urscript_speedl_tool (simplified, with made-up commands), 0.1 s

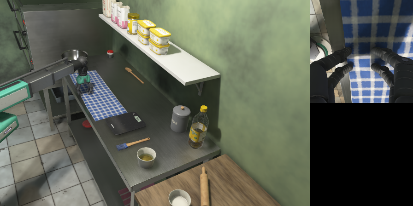R -421 1024 1571, 0 100 0, 87 0 49, 36, tips 19 -26 146, 18 27 146, -18 27 146, -18 -26 146. Camera 1039, 5 56 83, 100 -9 0

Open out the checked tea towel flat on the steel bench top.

speedl(in_tool([0.000, 0.000, 0.000, 0.00, 0.00, 0.00]), a=5)
rq_move(183)
set_thumb([0.002, 0.033, -0.002])
set_index([0.000, -0.036, -0.002])
set_middle([0.000, -0.031, -0.002])
set_ring([0.000, 0.027, 0.006])
